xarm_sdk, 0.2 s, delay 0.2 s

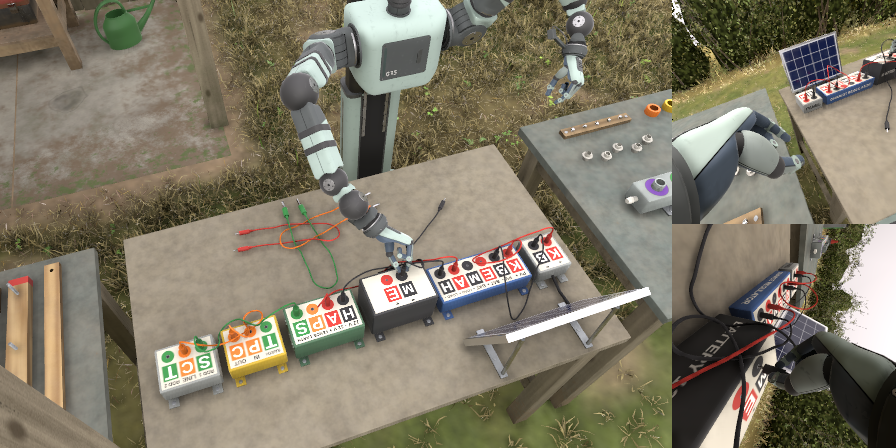R 683 -210 141, 69 -6 -72, 14 99 5, 0, tips 13 31 104, 13 50 105, 6 38 53, -9 36 47. L 346 374 254, 6 -54 -84, -99 -12 0, 14, tips 13 -21 104, 13 -58 105, 5 -37 62, -8 -34 56. Base. Camera 1259 -561 1238, -56 17 -81, 30 95 0
right.set_servo_cartesian([682.5, -210.2, 141.3, 176.1, 43.9, 169.2])
right.set_gripper_position(5)
right.move_thumb(12.6, 31.0, 104.2)
right.move_index(13.0, 50.3, 105.5)
right.move_middle(5.6, 37.9, 52.6)
right.move_ring(-9.1, 36.0, 47.0)
left.set_servo_cartesian([346.2, 373.6, 254.3, 180.0, -33.1, -83.2])
left.set_gripper_position(150)
left.move_thumb(12.6, -20.7, 104.4)
left.move_index(12.7, -58.2, 105.1)
left.move_middle(5.3, -36.8, 62.4)
left.move_ring(-8.4, -33.6, 55.6)
base.move(0.0, 0.0, 0.0)

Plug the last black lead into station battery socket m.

right.set_servo_cartesian([681.5, -210.6, 135.5, 173.9, 43.7, 167.2])
right.set_gripper_position(0)
right.move_thumb(17.2, 53.5, 94.3)
right.move_index(17.6, 27.6, 95.3)
right.move_middle(5.6, 37.9, 52.5)
left.set_servo_cartesian([346.5, 373.9, 254.1, 180.0, -33.1, -83.2])
left.move_thumb(13.0, -20.4, 104.4)
left.move_index(12.6, -57.9, 105.0)
left.move_middle(5.3, -36.8, 62.2)
left.move_ring(-8.4, -33.6, 55.4)
base.move(0.1, -0.2, 0.0)
